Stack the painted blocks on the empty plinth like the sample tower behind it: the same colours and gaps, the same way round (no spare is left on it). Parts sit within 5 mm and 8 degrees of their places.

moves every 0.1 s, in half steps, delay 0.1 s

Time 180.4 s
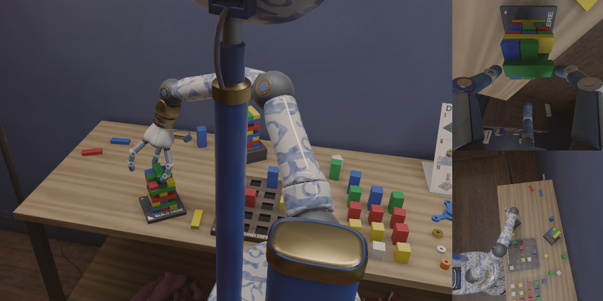C533 R446692525468594487488482402097t500443647i550529647m453528647e531612488

hold
R500490500
R504478499
R518468491500506496500
R533462481503512492500
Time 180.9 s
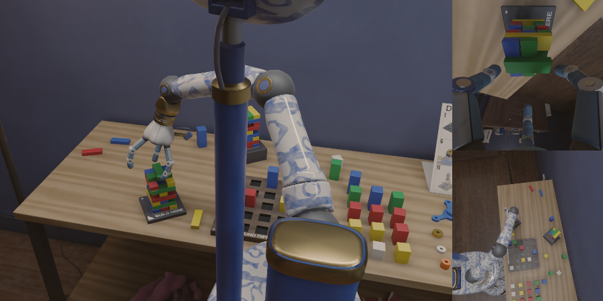C533 R447689525468594487488483402099t500442647i550529647m450529647e532611488

R553468471505520490500
R569482463505526485500
R575506461502528482500
R573530462502528482500
R563556468501524485500
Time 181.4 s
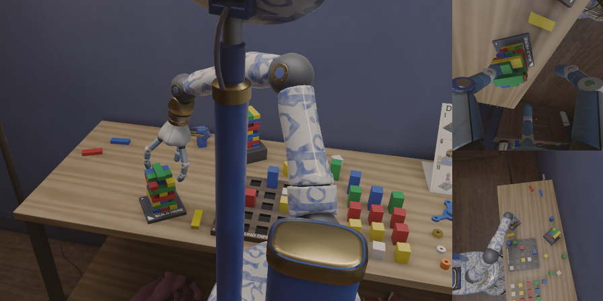C533 R464685516478598497465489407100t500442647i550529647m450529647e538596475

R550574473499518487500
R533586481500512489500
R523592487500508494500
R514588492
R509578495501502497500
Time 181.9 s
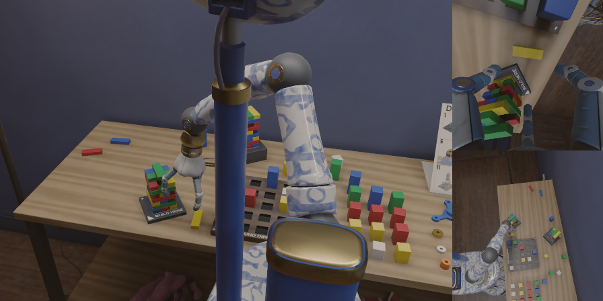C533 R475708510486599499451493413100t500442647i550529647m450529647e537595474

R505558496
R502536499
R500516500
hold
hold
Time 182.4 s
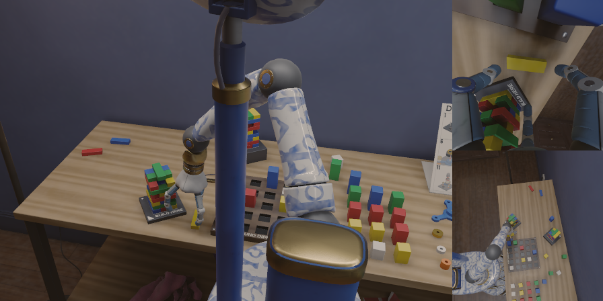C533 R475719510487599500451494413100t500442647i550529647m450529647e533601479

hold
hold
R498508501
R495518504t500504500i498499500m502498500
R495526504t500506500i496498500m504497500
R496528501
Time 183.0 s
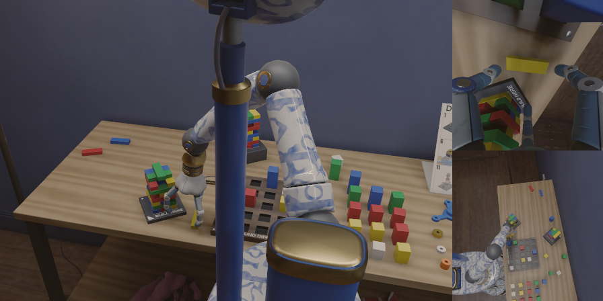C533 R475722511487599500451494413097t500444647i550529647m451528647e532602480

R498524501i496498500m505498500
R500516500i496498500m504498500
Ri496497500
R500502500t500502500
Rt500501500i498499500m502499500
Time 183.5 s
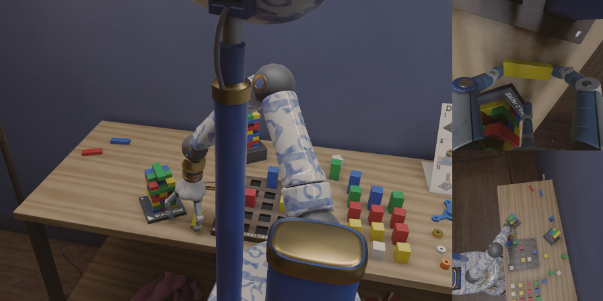C533 R474727511487599500451494413087t500448647i545526647m456525647e530605482

R500500500t500505500i495497500m506496500
R500498500
R500486500t500505499i494495499m506497499
R500470500t500506499i494494499m504498499
R500446500t500504499i496495499m501499499
R496422501500498500500i498496500m499500501
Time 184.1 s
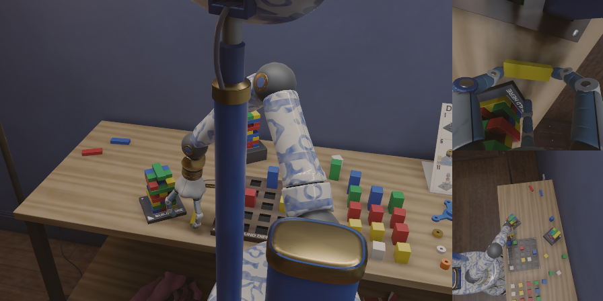C533 R474724511487599500451494413079t500450647i542526647m463521646e531603481

R489408504498494501500t500503500m498501501
R481402507498490501500t500502500i499496500m498502501
R469404509500486500500m498501500
R457408512500482500500m498501500
R442418518499476498500t500502500i498497500
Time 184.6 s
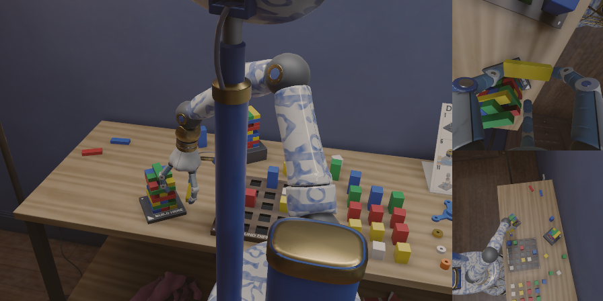C533 R470699512487599499457494410081t500449646i544526647m462522647e536595474

R429430523497470499500
R420452526498466501500i498498500
R416472528501464502500
R422494525502466499500i497497500
R433508521500472500500t500503500
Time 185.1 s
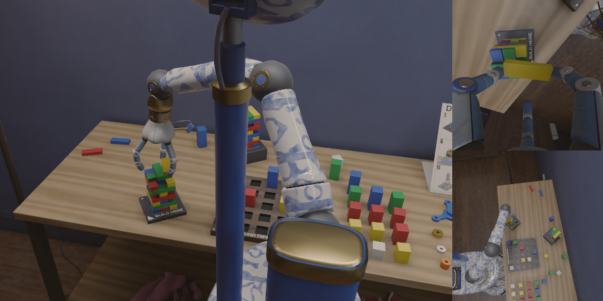C533 R454683517488599496481493402082t500449647i544526647m460523647e526603479

R452518514501480502500m501500500
R473520508501490502500
R491512504
Rt500502500i498497500m499500500
hold
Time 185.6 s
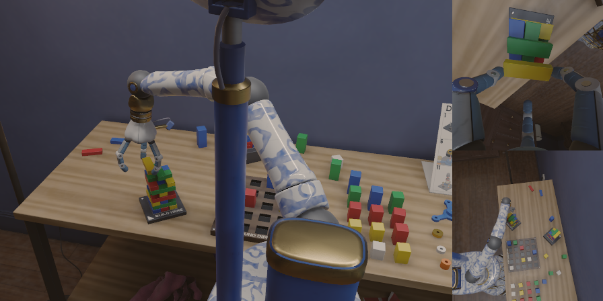C533 R440686521489599493500493400082t500449647i544526647m461523647e516614484

hold
hold
R499508498t500503500i497496500m501500500
R499518498m502499500
R499526498500502500500i496496500
R500528500i497497500m501500500
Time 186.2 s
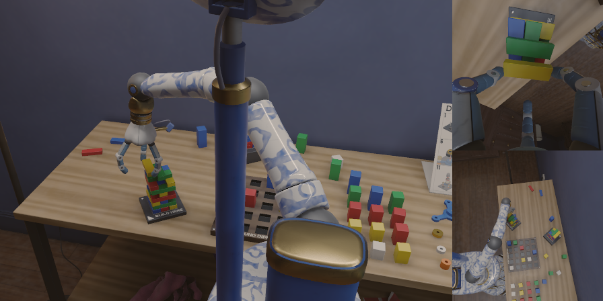C533 R440688521489599493500493400082t500449647i544526647m461523647e516614484

R502522499t500501500i499499500m499500500
R503516501t500499500i501500500m498501500
Rt500498500i502501500m497501500
Rt500498500i502501500m497502500
Rt500497500i503501500m497502500
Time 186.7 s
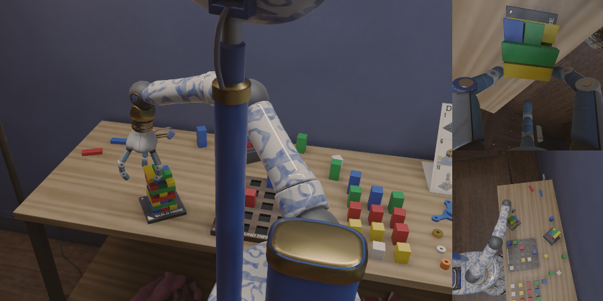C533 R440693521489599494499493400084t500448647i544527647m460523647e516615485

Rt500495500i505503500m493504500
Ri505502500m491505500
Ri503501500
hold
R500496500
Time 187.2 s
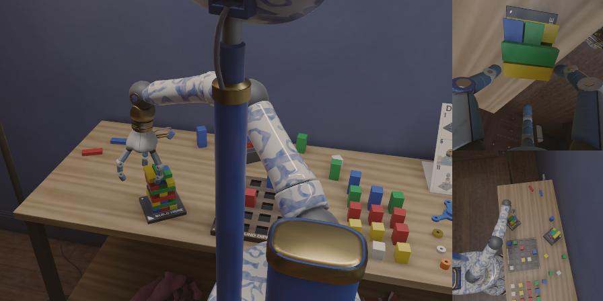C533 R440693521489599494499493400098t500443647i550529647m451528647e516615485

R500492500m500501500
R502482499t500494500i505503500m495503500
R505472502502500499500t500489500i510506500m491506500
R508462505501500497500t500484500i514508500m486508500
R514454510503500497500t500485500i516509499m484509499
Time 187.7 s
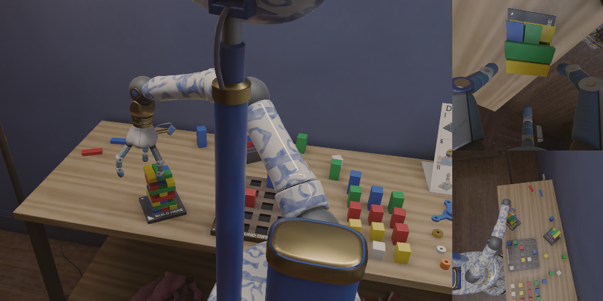C533 R441689522489599494499494400113t500435647i556532647m444532647e517614484

R521450511502500495500t500487500m488507500
R527444513502500495500
R527442515504500494500m498501500
R527440515503500492500
R527444515502500493500
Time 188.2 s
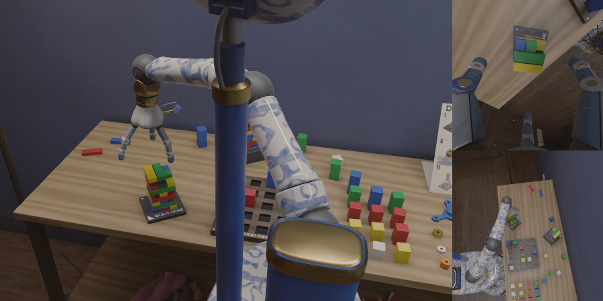C533 R448674525494600497498497400142t500419647i569540646m430540647e519609481

R527450515502500495500
R524460512504500494500
R519470510502500495500
R513482506500500496500
R508492505
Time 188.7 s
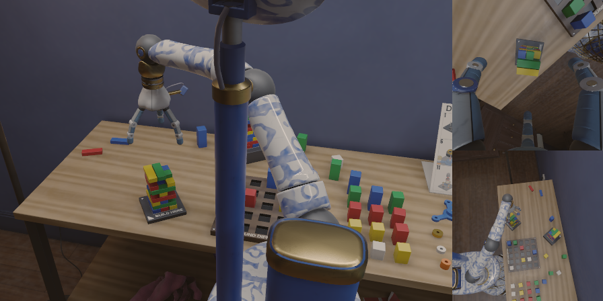C533 R454663529498600499498499400142t500419647i569540646m431540647e519607480

hold
hold
hold
R502500499
hold
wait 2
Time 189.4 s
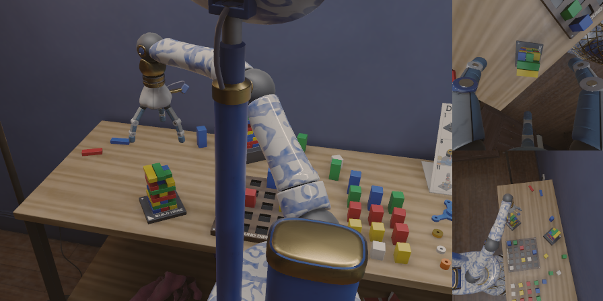C533 R455662529499600499498499400142t500419647i569540646m431540647e519607480

R500500500
hold
hold
hold
hold
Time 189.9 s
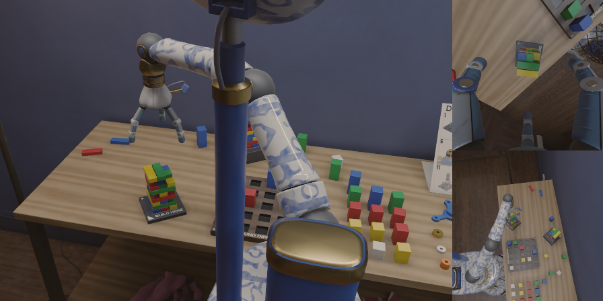C533 R455662529499600499498499400142t500419647i569540646m431540647e519607480

hold
hold
hold
hold
hold
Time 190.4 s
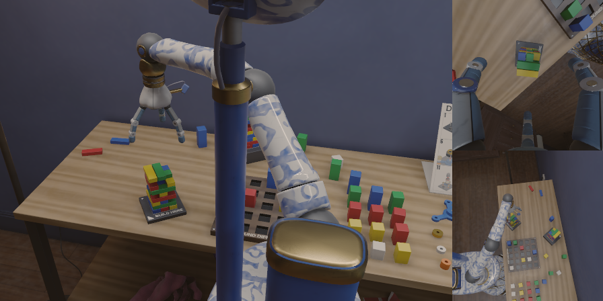C533 R455662529499600499498499400142t500419647i569540646m431540647e519607480

done
